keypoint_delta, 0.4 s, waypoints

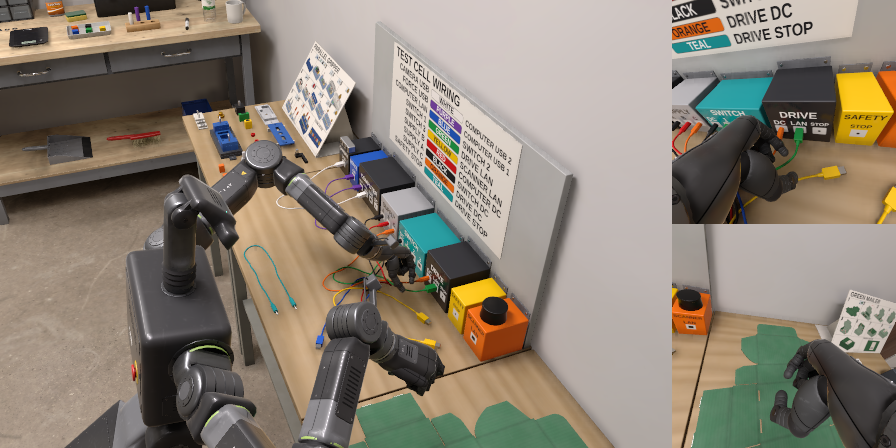R 141 941 799, 4 97 25, 99 0 -16, 8, tips 18 30 107, 18 64 108, 7 43 74, -10 41 66, -22 39 60. L 179 1109 1246, 33 91 -27, -65 0 -76, 13, tips 15 -27 124, 15 -67 125, 6 -43 75, -10 -40 66, -21 -39 60. Base. Camera 1183, 0 59 81, 100 0 0

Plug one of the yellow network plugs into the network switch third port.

R500500500t500500500i500500500m500500500r500500500l500500499 L521503474495496492494496479i500500500m500500500r499500500l500500500 B500500500
